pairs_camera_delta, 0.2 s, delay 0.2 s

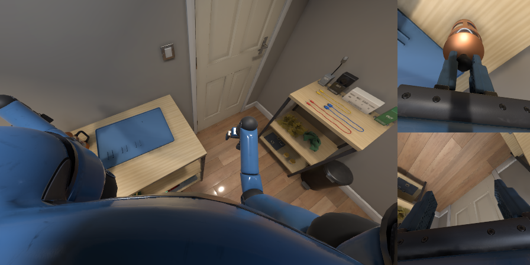R 224 36 811, 0 33 94, -100 -9 3, 94. L -738 9 695, 0 52 86, -90 -38 23, 23. Base. Camera 1659, 0 -51 -86

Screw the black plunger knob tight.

R: position x=-1 y=+0 z=+0 rotation rx=+0.0 ry=+0.0 rz=+0.0 | L: position x=+1 y=+3 z=+5 rotation rx=+0.2 ry=+28.9 rz=+47.0 grip=-23 | base forward=+0 left=+0 turn_left=+0.0
